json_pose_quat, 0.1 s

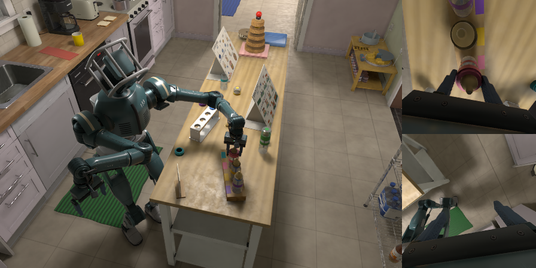R 349 -395 254, 0 -1 -100, 16 -99 1, 110. L 518 322 139, 0 0 -100, -88 -47 0, 55. Base. Camera 1183 -608 1297, -52 53 -67, 72 70 0
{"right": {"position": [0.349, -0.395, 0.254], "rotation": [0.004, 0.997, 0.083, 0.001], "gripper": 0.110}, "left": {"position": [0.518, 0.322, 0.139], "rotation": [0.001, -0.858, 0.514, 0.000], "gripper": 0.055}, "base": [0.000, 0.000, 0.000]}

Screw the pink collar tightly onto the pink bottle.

{"left": {"position": [0.518, 0.322, 0.137], "rotation": [0.001, -0.724, 0.690, 0.000], "gripper": 0.044}}
